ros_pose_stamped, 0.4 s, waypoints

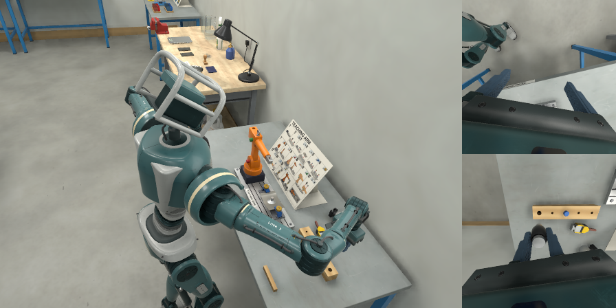R 473 -445 971, 1 -1 -100, 7 100 -1, 29. L 300 344 930, 0 0 -100, 71 70 0, 110. Base. Camera -316 -770 1956, 47 63 -62, 82 -57 5
right_pose: {position: {x: 0.4726, y: -0.4450, z: 0.9712}, orientation: {x: 0.036, y: 0.999, z: -0.005, w: 0.005}}
right_gripper: {position: 0.0289}
left_pose: {position: {x: 0.3003, y: 0.3436, z: 0.9303}, orientation: {x: 0.384, y: 0.923, z: 0.000, w: 0.003}}
left_gripper: {position: 0.1100}
base: {forward: 0.0000, left: 0.0000, turn_left: 0.000}

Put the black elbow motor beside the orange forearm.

right_pose: {position: {x: 0.4722, y: -0.4448, z: 0.9713}, orientation: {x: 0.036, y: 0.999, z: -0.005, w: 0.005}}
right_gripper: {position: 0.0013}
base: {forward: 0.0000, left: 0.0000, turn_left: 0.011}
